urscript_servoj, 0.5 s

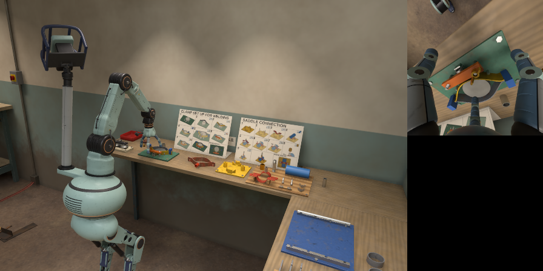R joints 2 15 116 -1 39 -27, 406 -19 914, 1 -2 -100, 90 44 0, 142, tips 0 -81 147, 68 39 147, -70 40 147. Torso joints 239. Base. Camera -1232 -1170 1685, 86 39 -32, 42 -91 3
servoj([0.0343, 0.2579, 2.0262, -0.0181, 0.6866, -0.4716])
rq_move(0)
set_thumb([0.000, -0.081, 0.147])
set_index([0.068, 0.039, 0.147])
set_middle([-0.070, 0.040, 0.147])
set_torso([0.239])
set_base([0.000, 0.000, 0.0000])

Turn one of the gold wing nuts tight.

servoj([0.0325, 0.2240, 1.9982, 0.0561, 0.6820, -0.5256])
set_thumb([0.000, -0.082, 0.147])
set_index([0.071, 0.041, 0.147])
set_middle([-0.071, 0.041, 0.147])
set_base([0.000, 0.000, 0.0001])
